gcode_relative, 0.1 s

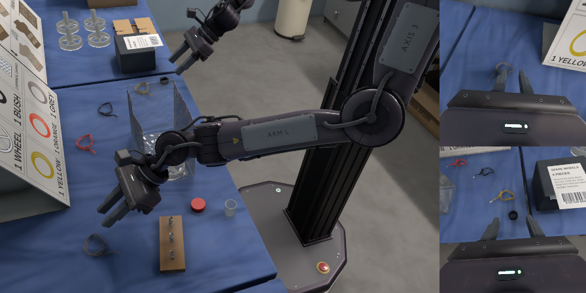R 335 -318 60, 73 1 -68, 0 -100 -1, 58. L 619 179 60, 73 8 -68, 11 -99 0, 26. Base. Camera 613 687 748, -29 -65 -70, -94 34 8

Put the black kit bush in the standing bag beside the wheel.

T1 G91 G1 X5.4 Y0.3 Z-6.4 A-0.2 B-0.1 C0.0 S58.2
